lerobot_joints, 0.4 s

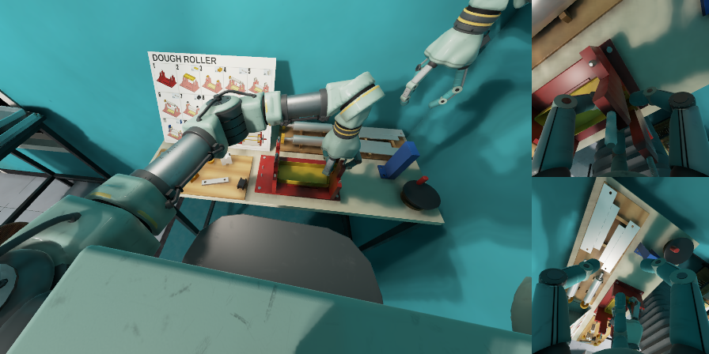R joints 113 31 -110 52 -110 118 -24, 623 -318 230, 0 0 -100, -100 -6 0, 66, tips 0 -41 146, 35 21 147, -35 20 147. L joints 80 -4 -78 82 -142 117 -44, 466 -135 67, 2 -10 -99, 3 -99 10, 17, tips 0 22 133, 10 -9 129, -10 -9 130. Torso joints 306. Base. Camera 98 11 510, 56 10 -83, 18 -98 0
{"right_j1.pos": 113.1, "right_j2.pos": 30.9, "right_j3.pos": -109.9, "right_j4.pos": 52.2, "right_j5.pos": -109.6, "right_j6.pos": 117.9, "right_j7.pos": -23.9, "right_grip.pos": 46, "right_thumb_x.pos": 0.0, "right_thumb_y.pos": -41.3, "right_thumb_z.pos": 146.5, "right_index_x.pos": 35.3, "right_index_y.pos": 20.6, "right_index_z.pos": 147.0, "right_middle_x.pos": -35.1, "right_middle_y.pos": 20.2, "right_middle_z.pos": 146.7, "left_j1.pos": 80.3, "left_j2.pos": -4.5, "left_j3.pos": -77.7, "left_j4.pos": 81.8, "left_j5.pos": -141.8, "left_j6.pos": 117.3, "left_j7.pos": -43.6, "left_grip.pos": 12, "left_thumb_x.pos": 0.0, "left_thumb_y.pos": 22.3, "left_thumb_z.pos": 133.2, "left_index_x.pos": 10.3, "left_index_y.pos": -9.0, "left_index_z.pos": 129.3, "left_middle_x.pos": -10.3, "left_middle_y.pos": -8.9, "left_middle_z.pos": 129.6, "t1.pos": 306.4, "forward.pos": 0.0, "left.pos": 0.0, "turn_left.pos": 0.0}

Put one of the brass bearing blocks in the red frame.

{"right_j1.pos": 113.1, "right_j2.pos": 30.9, "right_j3.pos": -109.9, "right_j4.pos": 52.2, "right_j5.pos": -109.6, "right_j6.pos": 117.9, "right_j7.pos": -23.9, "right_grip.pos": 46, "right_thumb_x.pos": 0.0, "right_thumb_y.pos": -41.1, "right_thumb_z.pos": 146.8, "right_index_x.pos": 35.6, "right_index_y.pos": 20.8, "right_index_z.pos": 147.0, "right_middle_x.pos": -35.5, "right_middle_y.pos": 20.3, "right_middle_z.pos": 146.7, "left_j1.pos": 79.7, "left_j2.pos": -4.5, "left_j3.pos": -78.1, "left_j4.pos": 81.6, "left_j5.pos": -142.0, "left_j6.pos": 116.7, "left_j7.pos": -43.5, "left_grip.pos": 2, "left_thumb_x.pos": 0.0, "left_thumb_y.pos": 16.8, "left_thumb_z.pos": 130.0, "left_index_x.pos": 9.9, "left_index_y.pos": -5.5, "left_index_z.pos": 128.3, "left_middle_x.pos": -9.7, "left_middle_y.pos": -5.5, "left_middle_z.pos": 128.5, "t1.pos": 306.4, "forward.pos": 0.0, "left.pos": 0.0, "turn_left.pos": 0.0}
